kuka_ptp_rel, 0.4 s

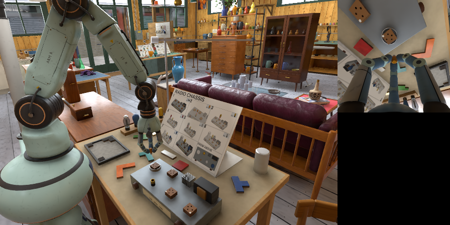R joints 33 20 129 6 28 -156, 309 -199 115, 0 1 -100, -46 89 1, 9, tips 0 -12 147, 13 8 147, -9 5 146. Torso joints 319. Base. Camera -58 -817 565, 56 74 -38, 78 -62 -5

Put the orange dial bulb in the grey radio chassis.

PTP_REL {A1 15.24, A2 0.98, A3 -2.22, A4 1.51, A5 1.65, A6 -9.49}
GRIP(0.0)
SET_thumb({thumb_x 1.0, thumb_y 0.2, thumb_z -0.2})
